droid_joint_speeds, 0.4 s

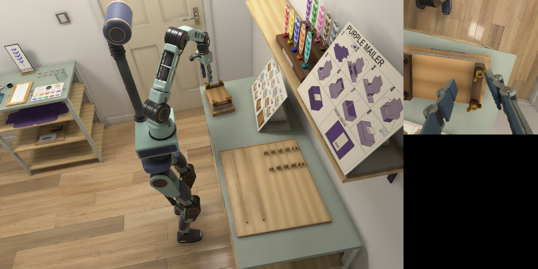R joints -43 36 16 91 -12 55 37, 338 439 172, 0 -1 -100, -46 89 -1, 53. Torso joints 425. Base. Camera 211 -1180 1399, 1 68 -73, 98 -15 -12

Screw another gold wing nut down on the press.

[0.07, 0.32, 0.21, -0.10, -0.31, -0.13, -1.02, 0.62, 0.000, 0.000, 0.000, 0.000]
